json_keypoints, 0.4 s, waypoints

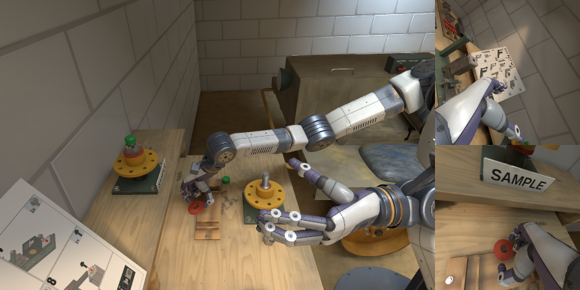R 750 -92 26, -7 28 -96, 84 -50 -21, 38, tips 15 10 114, 15 83 115, 6 44 74, -10 40 66, -22 40 60. L 566 207 370, 86 -49 15, -51 -85 15, 96, tips 15 12 123, 21 -106 124, 4 -106 125, -13 -107 122, -28 -104 102. Base. Camera 647 511 658, 4 -83 -56, -100 -2 -4
{"right": {"points": [757.5, -126.4, 141.1, 725.1, -77.6, 32.4, 774.1, -106.9, 20.3], "thumb": [15.2, 10.0, 114.2], "index": [15.2, 83.1, 115.1], "middle": [6.2, 43.7, 74.3], "ring": [-10.0, 40.1, 66.2], "little": [-21.7, 39.5, 60.0]}, "left": {"points": [463.3, 266.7, 351.7, 536.2, 158.3, 378.6, 595.8, 256.4, 361.7], "thumb": [15.0, 12.0, 123.1], "index": [21.1, -105.6, 124.2], "middle": [4.0, -106.2, 125.3], "ring": [-12.6, -106.9, 121.5], "little": [-28.2, -104.4, 102.2]}, "base": [0.0, 0.0, 0.000]}

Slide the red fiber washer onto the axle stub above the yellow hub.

{"right": {"points": [763.7, -126.6, 126.3, 730.2, -77.7, 18.0, 778.7, -106.8, 5.4], "thumb": [14.8, 10.3, 113.9], "index": [15.0, 82.8, 114.3], "middle": [6.2, 44.0, 74.6], "ring": [-10.0, 40.2, 66.5], "little": [-21.5, 39.5, 60.1]}, "left": {"points": [463.7, 266.8, 351.5, 536.5, 158.5, 378.4, 596.2, 256.5, 361.5]}, "base": [-0.2, 0.0, 0.000]}
